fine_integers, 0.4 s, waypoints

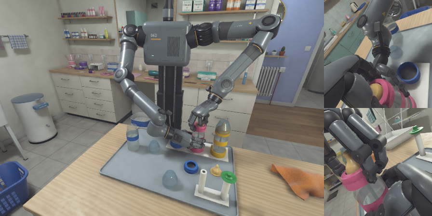R 424 226 79, -64 64 -43, 71 70 -1, 54, tips 18 12 124, 27 82 125, 6 83 124, -14 42 57. L 425 223 151, 0 0 -100, -62 78 1, 54, tips 17 -7 124, 26 -76 124, 6 -78 124, -13 -40 59. Camera 1073 185 550, -88 -19 -44, -21 98 0
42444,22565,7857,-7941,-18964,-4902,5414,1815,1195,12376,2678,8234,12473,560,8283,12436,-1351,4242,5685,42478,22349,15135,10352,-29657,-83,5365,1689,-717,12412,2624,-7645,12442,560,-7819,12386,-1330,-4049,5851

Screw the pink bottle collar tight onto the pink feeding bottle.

42434,22497,7830,-7914,-18974,-4903,3958,2252,5713,10962,2480,5749,12057,560,6070,11848,-1350,4246,5676,42622,22468,15107,8450,-30254,-39,3880,2008,-4987,11447,2428,-5300,11859,560,-5770,11784,-1325,-4131,5697
